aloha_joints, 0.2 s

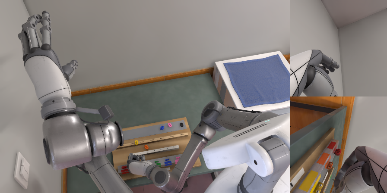R joints 49 23 -102 101 -25 -90 40, 557 -15 65, 72 -53 -45, 59 81 0, 0, tips 19 45 123, 20 56 123, 7 47 73, -11 44 65. L joints 83 10 14 137 17 -102 37, 504 147 852, 77 -62 -17, -35 -19 -92, 104, tips 9 10 133, 25 -112 135, 6 -113 135, -11 -113 131. Torso joints 810. Base. Camera -7 313 1235, 52 -39 -76, -66 -75 -8
[1.456, 0.172, 0.253, 2.396, 0.301, -1.772, 0.650, 1.00, 0.009, 0.010, 0.133, 0.025, -0.112, 0.135, 0.006, -0.113, 0.135, -0.011, -0.113, 0.131, 0.851, 0.405, -1.774, 1.762, -0.433, -1.562, 0.703, 0.00, 0.019, 0.045, 0.123, 0.020, 0.056, 0.123, 0.007, 0.047, 0.073, -0.011, 0.044, 0.065, 0.810, 0.000, 0.000, 0.000]

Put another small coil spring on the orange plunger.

[1.455, 0.171, 0.252, 2.395, 0.301, -1.771, 0.650, 1.00, 0.009, 0.010, 0.133, 0.025, -0.112, 0.135, 0.006, -0.113, 0.135, -0.011, -0.113, 0.131, 0.862, 0.364, -1.819, 1.752, -0.467, -1.572, 0.691, 0.00, 0.021, 0.058, 0.117, 0.022, 0.046, 0.118, 0.007, 0.048, 0.073, -0.011, 0.045, 0.064, 0.811, 0.000, 0.000, 0.000]
